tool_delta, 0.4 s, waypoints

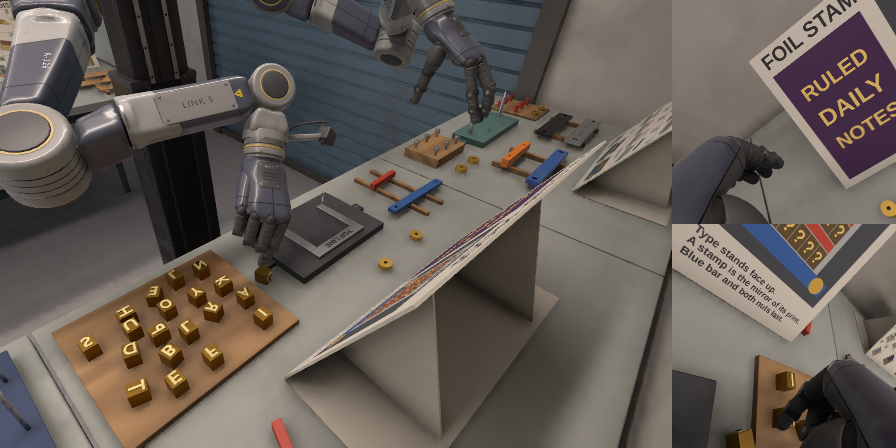R -97 388 458, -27 96 -9, 33 1 -94, 13, tips 15 28 124, 15 66 126, 6 44 74, -10 40 66, -22 39 60. L 199 217 653, 0 100 0, -75 0 66, 96, tips 15 12 123, 21 -106 124, 4 -106 125, -13 -107 122, -28 -104 102. Base. Camera 1305, 3 59 81, 100 -5 0

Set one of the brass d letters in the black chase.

R502500510513484534499t500500500i500500500m499500500r500499500l500500500 L500500500 B500500500
